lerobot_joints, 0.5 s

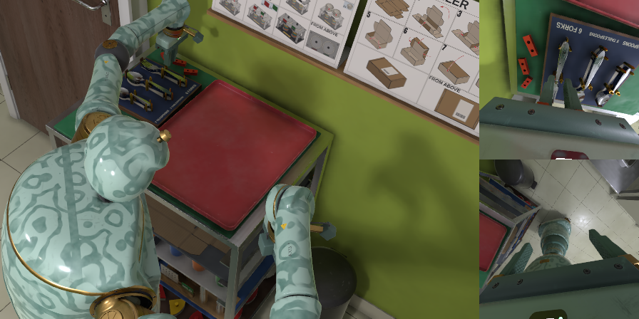R joints 132 38 -99 116 -96 110 -140, 386 -142 1151, 0 0 -100, 0 -100 0, 110. L joints 71 82 -61 45 114 -109 -50, 327 766 970, -8 9 -99, -74 -68 0, 19. Torso joints 322. Base. Camera 74 -727 2225, 22 62 -75, 96 -26 7
{"right_j1.pos": 131.8, "right_j2.pos": 38.5, "right_j3.pos": -99.0, "right_j4.pos": 115.6, "right_j5.pos": -96.2, "right_j6.pos": 109.9, "right_j7.pos": -140.4, "right_grip.pos": 100, "left_j1.pos": 70.8, "left_j2.pos": 82.1, "left_j3.pos": -60.9, "left_j4.pos": 44.9, "left_j5.pos": 114.0, "left_j6.pos": -109.1, "left_j7.pos": -50.3, "left_grip.pos": 17, "t1.pos": 321.5, "forward.pos": 0.0, "left.pos": 0.0, "turn_left.pos": 0.0}

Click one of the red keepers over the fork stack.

{"right_j1.pos": 131.8, "right_j2.pos": 38.5, "right_j3.pos": -99.0, "right_j4.pos": 115.6, "right_j5.pos": -96.2, "right_j6.pos": 109.9, "right_j7.pos": -140.5, "right_grip.pos": 100, "left_j1.pos": 73.9, "left_j2.pos": 82.1, "left_j3.pos": -59.3, "left_j4.pos": 44.9, "left_j5.pos": 113.6, "left_j6.pos": -114.3, "left_j7.pos": -48.2, "left_grip.pos": 17, "t1.pos": 321.5, "forward.pos": 0.0, "left.pos": 0.0, "turn_left.pos": 0.0}
